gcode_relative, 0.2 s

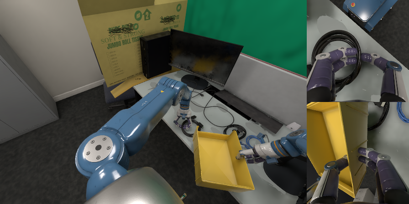R 584 24 146, -34 35 -87, 64 -59 -49, 0, tips 0 -9 144, 12 8 145, -12 8 145. L 553 351 11, -26 -36 -90, -63 76 -12, 6, tips 0 14 129, 12 -9 130, -12 -8 130. Camera 126 67 770, 38 58 -72, 82 -57 -2

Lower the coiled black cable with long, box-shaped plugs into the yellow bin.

T2 G91 G1 X6.9 Y-3.5 Z26.1 A-0.1 B0.1 C0.9 S0.0
T2 M100 (thumb) 0.0 3.6 3.8
T2 M100 (index) 0.0 -2.5 2.9
T2 M100 (middle) 0.0 -3.5 3.3
